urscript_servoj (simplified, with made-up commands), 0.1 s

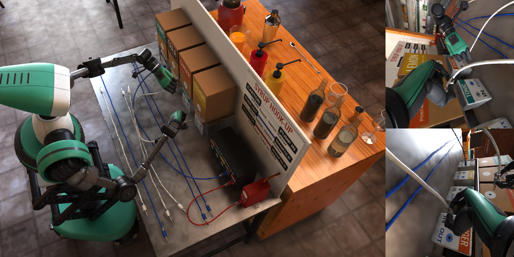R joints 41 16 -23 96 47 -66 -75, 624 -55 859, 66 1 -75, 1 100 3, 3, tips 16 34 107, 19 58 107, 7 46 63, -10 43 56, -22 42 51. L joints 70 35 -43 94 75 -67 -61, 625 78 992, 60 -5 -80, 3 100 -4, 3, tips 18 -34 107, 18 -58 108, 6 -46 62, -10 -43 55, -22 -42 50. Torso joints 203. Base. Camera 290 -920 2192, 22 51 -83, 91 -40 0
right: servoj([0.7080, 0.2756, -0.4074, 1.6721, 0.8199, -1.1476, -1.3140])
right: rq_move(247)
right: set_thumb([0.016, 0.034, 0.107])
right: set_index([0.019, 0.058, 0.107])
right: set_middle([0.007, 0.046, 0.063])
right: set_ring([-0.010, 0.043, 0.056])
right: set_little([-0.022, 0.042, 0.051])
left: servoj([1.2178, 0.6109, -0.7447, 1.6471, 1.3036, -1.1655, -1.0559])
left: rq_move(247)
left: set_thumb([0.018, -0.034, 0.107])
left: set_index([0.018, -0.058, 0.108])
left: set_middle([0.006, -0.046, 0.062])
left: set_ring([-0.010, -0.043, 0.055])
left: set_little([-0.022, -0.042, 0.050])
set_torso([0.203])
set_base([0.000, 0.000, 0.0000])

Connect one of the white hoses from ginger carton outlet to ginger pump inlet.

right: servoj([0.7322, 0.2648, -0.4133, 1.6157, 0.8304, -1.1301, -1.3423])
right: rq_move(255)
right: set_thumb([0.019, 0.056, 0.093])
right: set_index([0.023, 0.038, 0.092])
right: set_ring([-0.010, 0.044, 0.056])
left: servoj([1.2273, 0.5894, -0.7537, 1.6009, 1.2995, -1.1604, -1.0830])
left: rq_move(255)
left: set_thumb([0.019, -0.045, 0.101])
left: set_index([0.020, -0.047, 0.101])
left: set_ring([-0.011, -0.044, 0.055])
left: set_little([-0.021, -0.043, 0.050])
